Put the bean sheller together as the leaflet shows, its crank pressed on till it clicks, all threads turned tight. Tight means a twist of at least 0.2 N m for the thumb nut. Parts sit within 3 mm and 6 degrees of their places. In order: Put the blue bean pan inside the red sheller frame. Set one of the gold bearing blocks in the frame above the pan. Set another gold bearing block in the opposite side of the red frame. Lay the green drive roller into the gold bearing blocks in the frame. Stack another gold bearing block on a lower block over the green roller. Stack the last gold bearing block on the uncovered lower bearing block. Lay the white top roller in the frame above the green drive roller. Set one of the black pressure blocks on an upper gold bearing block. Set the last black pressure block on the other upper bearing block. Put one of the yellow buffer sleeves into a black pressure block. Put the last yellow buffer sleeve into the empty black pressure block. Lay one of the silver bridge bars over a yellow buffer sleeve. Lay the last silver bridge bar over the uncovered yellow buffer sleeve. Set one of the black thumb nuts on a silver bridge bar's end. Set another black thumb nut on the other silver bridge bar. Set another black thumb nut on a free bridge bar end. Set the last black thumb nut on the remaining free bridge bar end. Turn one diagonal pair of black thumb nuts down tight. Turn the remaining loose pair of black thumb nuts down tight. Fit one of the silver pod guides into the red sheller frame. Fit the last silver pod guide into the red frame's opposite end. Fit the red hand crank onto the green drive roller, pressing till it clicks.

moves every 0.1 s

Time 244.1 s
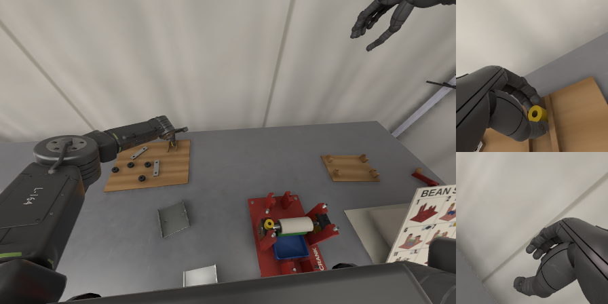C550 R582527357488596527460471587035t512515604i518563605m503563605r489564602l477565592e622539273 L435642386500600500542500409021t512479605i520445606m505447605r492466556l482467550e419567300

Lt500494500i499506500m500505500
Lt500501500m500500499
Lt500501500i500505500
Lt500495499i500502499m500503499
Lt501488497i500503499m500506499r500500498l501500499
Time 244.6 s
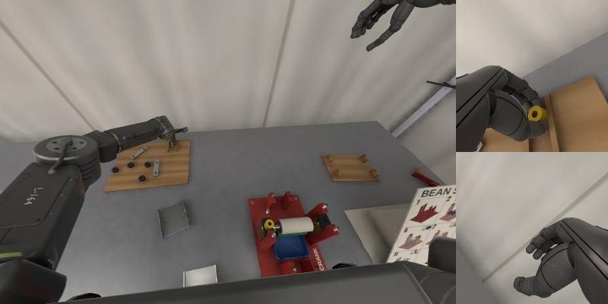C550 R582527357488596527460471587035t512515604i518563605m503563605r489564602l477565592e622539273 L435642386500600500542500409017t512479605i520450606m505448605r492466556l482467550e419567300

L500499499t501487497i499502499l501500498
L500495499t502487497i499504499m499506498r500500497
L500489499i499505498m499507497l500500498
L499478499r500500498l500500498e495486501
L499468499t501489497r500500498e492480500
